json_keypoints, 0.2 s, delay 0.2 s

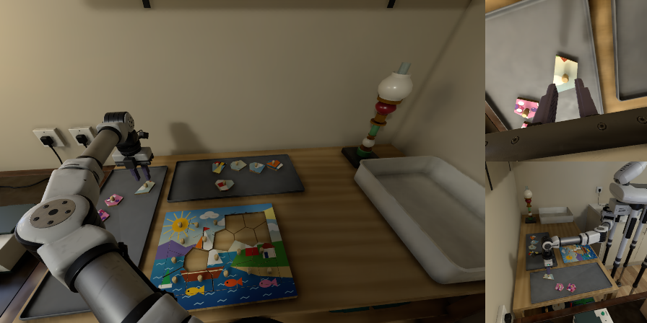R 709 478 64, 0 0 -100, 26 -97 0, 27. Base. Camera 255 15 560, 77 14 -62, 18 -98 0
{"arm": {"points": [709.9, 477.2, 184.0, 703.4, 500.4, 64.1, 715.6, 454.9, 63.9]}, "base": [0.0, 0.0, 0.000]}

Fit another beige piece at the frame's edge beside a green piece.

{"arm": {"points": [710.5, 479.1, 167.4, 704.0, 502.2, 47.6, 716.2, 456.8, 47.3]}}
